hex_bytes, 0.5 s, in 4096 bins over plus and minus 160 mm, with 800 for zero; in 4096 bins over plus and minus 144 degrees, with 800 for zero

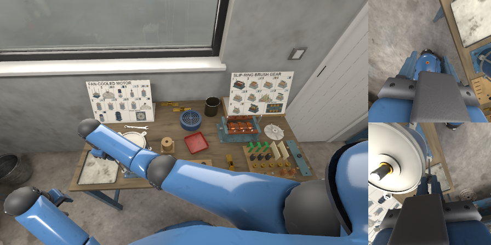R -336 696 329, -1 100 0, -20 0 -98, 12. L -497 730 124, -14 99 10, 58 0 81, 58. Base. Head -13 53. Camera 953, 0 80 60, 100 0 0

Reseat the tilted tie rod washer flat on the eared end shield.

8017FD7E8800800800B58800800800800800800635800800800800800
